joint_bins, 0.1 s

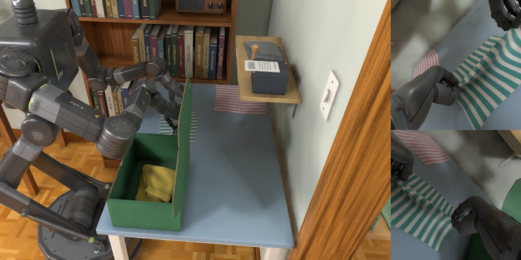R joints 65 16 -90 101 25 -82 84, 450 31 830, 2 0 -100, 100 10 2, 0, tips 15 45 122, 21 58 125, 4 57 125, -12 52 121, -27 55 109. L joints 9 20 -8 110 21 -75 2, 456 229 791, 1 0 -100, -98 22 -1, 0, tips 16 -44 121, 21 -58 125, 4 -58 124, -12 -55 121, -27 -57 109. Torso joints 310. Base. Camera 526 -984 1623, 1 78 -62, 100 0 1

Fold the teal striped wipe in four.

128 128 128 128 128 128 128 0 128 128 128 128 128 128 128 128 128 128 128 128 128 128 128 130 128 128 130 129 125 129 0 128 128 128 128 128 128 128 128 128 128 128 128 128 128 128 128 128 128 128
